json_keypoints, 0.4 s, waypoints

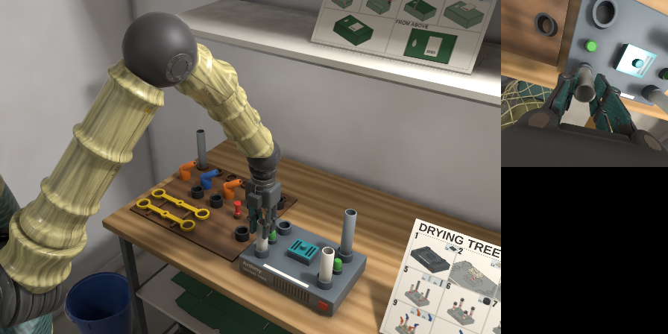R 634 -399 159, 0 0 -100, 0 -100 0, 28. Camera -210 -933 988, 70 47 -54, 56 -83 0
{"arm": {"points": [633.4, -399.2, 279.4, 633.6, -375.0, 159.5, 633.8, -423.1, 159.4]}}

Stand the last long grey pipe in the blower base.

{"arm": {"points": [633.7, -399.2, 279.1, 633.8, -360.8, 159.2, 634.0, -436.9, 159.0]}}
